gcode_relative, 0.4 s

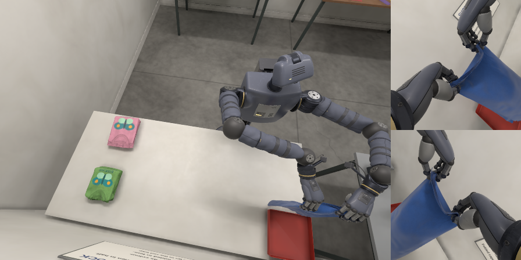R 615 105 456, 45 -3 -89, 83 38 40, 0, tips 16 44 123, 21 58 125, 4 57 125, -13 53 122, -27 55 110. L 639 244 456, 42 -12 -90, -65 65 -39, 0, tips 16 -43 122, 21 -57 125, 4 -58 124, -12 -55 122, -28 -56 109. Base. Camera 683 -378 1298, -42 -2 -91, -7 100 1

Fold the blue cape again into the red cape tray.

T1 G91 G1 X0.2 Y0.2 Z-0.1
M100 (base) 84.0 2.7 3.8
